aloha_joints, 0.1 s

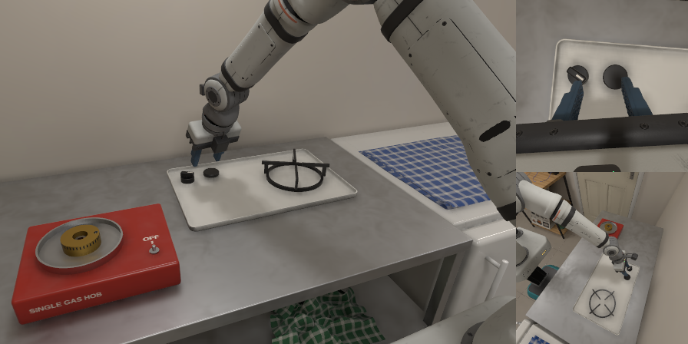R joints -16 43 89 -12 19 19, 744 185 68, 48 7 -87, 14 -99 0, 49. Torso joints 511. Camera -44 416 464, 80 -38 -47, -41 -91 3
[-0.286, 0.756, 1.560, -0.216, 0.326, 0.333, 0.45, 0.511]

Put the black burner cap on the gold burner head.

[-0.250, 0.788, 1.532, -0.125, 0.314, 0.194, 0.45, 0.511]
